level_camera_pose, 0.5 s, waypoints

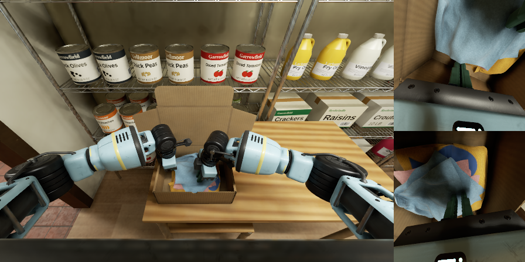R 11 579 320, -26 96 -5, 13 -2 -99, 11. L -108 575 370, 2 99 10, 22 9 -97, 2. Base. Head 0 44. Camera 1440, 0 69 72, 100 0 0
R503645330474596495513498401011 L473644342502599510522509403002 B500500500 E500500

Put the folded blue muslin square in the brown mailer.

L472643345493598520516521404002
